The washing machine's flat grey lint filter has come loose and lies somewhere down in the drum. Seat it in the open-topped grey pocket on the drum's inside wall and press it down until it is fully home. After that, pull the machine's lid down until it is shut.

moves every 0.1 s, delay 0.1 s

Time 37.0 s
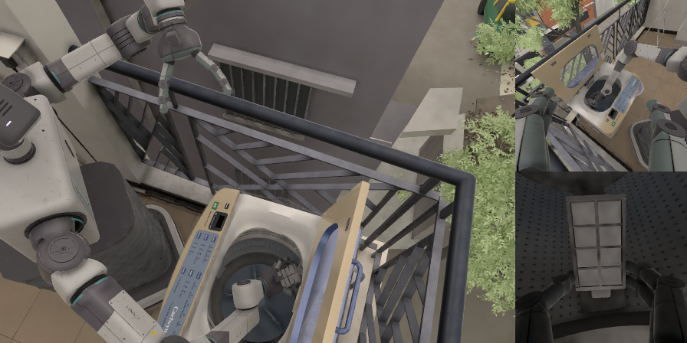C564 R531832306573557537461491592063t500458645i512538646m488538647e448726237 L465660371527561425404516478126t500575645i512426647m488426647e402695454

R502497501502501482500
R504497503502499483500
R505497504503498483500
R505497504504498484500
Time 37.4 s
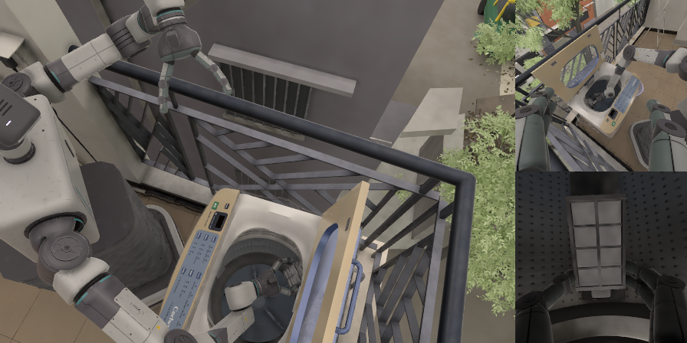C564 R532831306586535537461498592063t500458645i512538646m488538647e449733241 L465660371527561425404516478126t500575645i512426647m488426647e402695454

R503498503505497487500
R503499503504497490500
R505504503502499495500
R506508504501500498500
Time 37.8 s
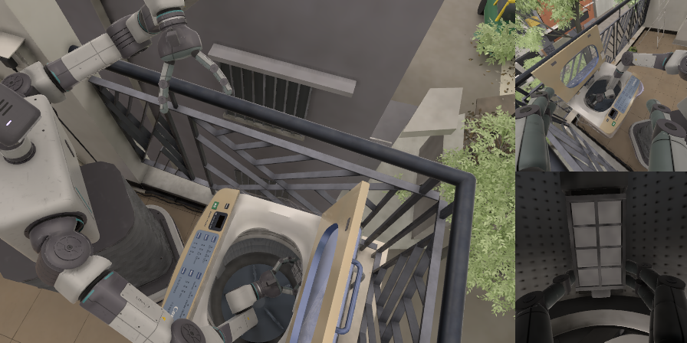C564 R535830307589515543457501590063t500458645i512538646m488538647e450740247 L465660371527561425404516478126t500575645i512426647m488426647e402695454

R504505502
R501501501
hold
hold
